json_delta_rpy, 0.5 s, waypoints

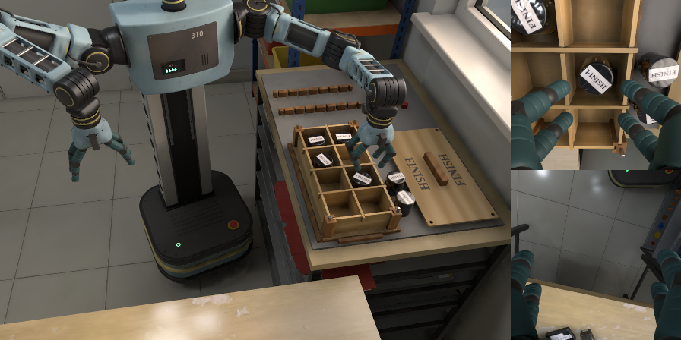R 363 -304 206, 0 0 -100, 0 100 0, 112, tips 19 -66 131, 19 66 131, -19 66 131, -19 -66 131. L 574 331 151, 0 0 -100, 27 96 0, 46, tips 19 31 131, 19 -32 131, -19 -31 131, -19 31 131. Base. Camera 1195 -300 980, -62 30 -72, 42 91 2

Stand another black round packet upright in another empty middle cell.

{"right": {"position": {"x": 0.1, "y": 0.3, "z": 0.1}}, "left": {"position": {"x": -0.6, "y": 1.0, "z": 2.8}, "rotation": {"roll": 0.0, "pitch": 0.1, "yaw": 0.0}, "thumb": {"thumb_x": 0.0, "thumb_y": 0.1, "thumb_z": -0.2}, "index": {"index_x": 0.0, "index_y": 0.6, "index_z": -0.2}, "middle": {"middle_x": 0.0, "middle_y": 0.4, "middle_z": -0.4}, "ring": {"ring_x": 0.0, "ring_y": 0.2, "ring_z": 0.5}}, "base": {"forward": 0.1, "left": 0.0, "turn_left": 0.0}}
